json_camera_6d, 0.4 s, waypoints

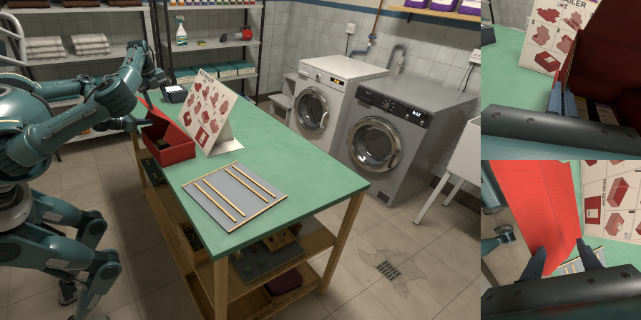R -320 -224 1078, 14 74 66, 82 -46 34, 55. L -413 -178 1258, 78 -12 61, 59 45 -67, 2. Base. Camera 697, 4 -82 -57
{"right": {"position": [-0.320, -0.224, 1.078], "rotation": [-0.555, -0.497, 0.668, 0.820, -0.461, 0.339], "gripper": 0.055}, "left": {"position": [-0.413, -0.178, 1.258], "rotation": [0.199, -0.884, -0.422, 0.593, 0.452, -0.666], "gripper": 0.002}, "base": [0.000, 0.000, 0.000]}

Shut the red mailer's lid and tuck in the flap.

{"right": {"position": [-0.327, -0.177, 1.106], "rotation": [-0.554, -0.497, 0.668, 0.821, -0.458, 0.341], "gripper": 0.055}, "left": {"position": [-0.412, -0.178, 1.259], "rotation": [0.207, -0.889, -0.409, 0.596, 0.446, -0.668], "gripper": 0.000}, "base": [0.000, 0.000, 0.000]}
